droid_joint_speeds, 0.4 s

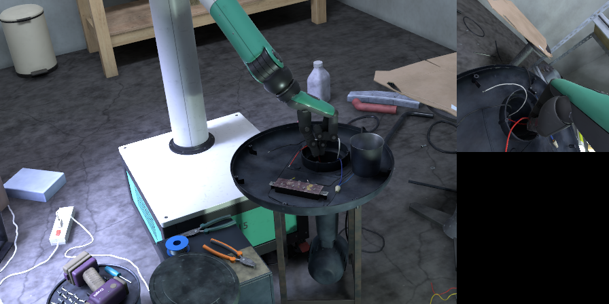R joints -18 -2 50 53 -26 -104, 415 183 488, 23 -11 -97, 31 95 -3, 0, tips 21 50 154, 25 64 155, 9 54 86. Camera 1606 -486 1303, -81 29 -51, 39 91 -11

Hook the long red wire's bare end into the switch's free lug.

[-0.12, -0.05, 0.03, -0.16, 0.33, 0.60, 1.00, 0.000, 0.000, 0.000, 0.000, 0.000, 0.000, 0.000, 0.000, -0.010]
